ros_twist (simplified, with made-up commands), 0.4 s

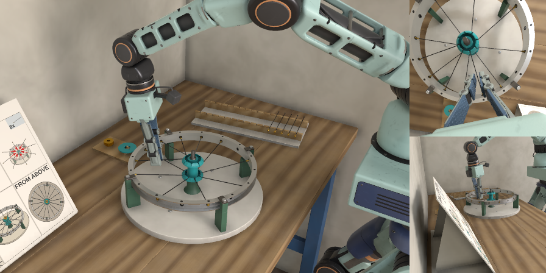R 565 177 107, -15 -6 -99, -38 92 0, 12. Base. Camera -19 967 752, 42 -75 -51, -86 -51 3

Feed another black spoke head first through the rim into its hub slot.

twist: {linear: {x: -0.017, y: -0.071, z: 0.066}, angular: {x: 0.05, y: -0.01, z: 0.25}}
gripper: {position: 0.012}
cmd_vel: {linear: {x: 0.000, y: 0.000}, angular: {z: 0.000}}
